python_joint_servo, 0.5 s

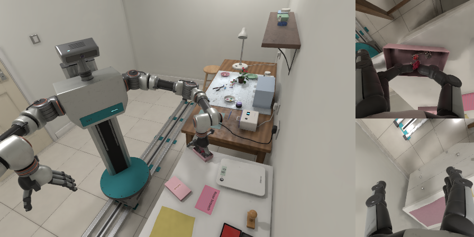R joints 90 47 -64 81 -94 115 123, 577 -324 286, 0 0 -100, 0 100 0, 126, tips 0 -75 145, 23 74 147, 0 74 147, -23 74 147. L joints 75 47 -74 72 -101 92 23, 629 353 75, 0 0 -100, 100 0 0, 7, tips 0 15 129, 23 -96 135, 0 -9 130, -23 -93 137. Torso joints 605. Base. Camera 1180 -131 892, -67 42 -61, 58 81 -7
right.servo_j([1.572, 0.824, -1.125, 1.416, -1.644, 2.012, 2.146])
right.gripper.move(0.126)
right.move_thumb(0.000, -0.075, 0.145)
right.move_index(0.023, 0.074, 0.147)
right.move_middle(0.000, 0.074, 0.147)
right.move_ring(-0.023, 0.074, 0.147)
left.servo_j([1.313, 0.823, -1.289, 1.254, -1.766, 1.604, 0.400])
left.gripper.move(0.007)
left.move_thumb(0.000, 0.015, 0.129)
left.move_index(0.023, -0.096, 0.135)
left.move_middle(0.000, -0.009, 0.130)
left.move_ring(-0.023, -0.093, 0.137)
torso.move(0.605)
base.move(0.000, 0.000, 0.000)

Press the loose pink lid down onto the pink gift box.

left.gripper.move(0.026)
left.move_thumb(0.000, 0.023, 0.129)
left.move_index(0.023, -0.101, 0.131)
left.move_middle(0.000, -0.021, 0.130)
left.move_ring(-0.023, -0.101, 0.130)
